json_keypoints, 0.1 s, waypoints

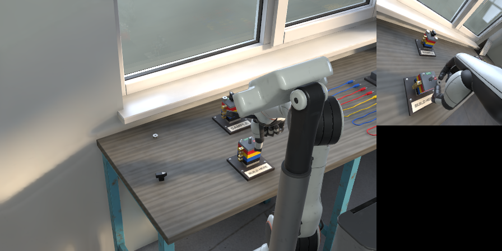R 497 -237 96, 2 -4 -100, 72 -69 4, 9, tips 26 44 154, 26 86 157, 9 63 98, -14 59 89, -30 58 79. Base. Camera -514 642 1128, 70 -41 -59, -50 -86 0
{"arm": {"points": [494.6, -232.1, 216.0, 486.3, -227.0, 95.5, 507.6, -247.3, 96.8], "thumb": [25.9, 44.0, 154.4], "index": [25.7, 86.2, 157.4], "middle": [9.1, 63.2, 98.3], "ring": [-13.6, 58.6, 88.6], "little": [-30.3, 57.5, 79.3]}, "base": [0.0, 0.0, 0.000]}

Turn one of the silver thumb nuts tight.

{"arm": {"points": [494.3, -232.1, 217.3, 485.7, -226.8, 96.8, 507.6, -247.7, 98.1], "thumb": [17.9, 44.0, 153.6], "index": [31.4, 86.2, 156.7], "middle": [9.1, 63.2, 97.8], "ring": [-13.7, 58.6, 88.7], "little": [-30.6, 57.6, 78.3]}, "base": [0.0, 1.1, 0.000]}
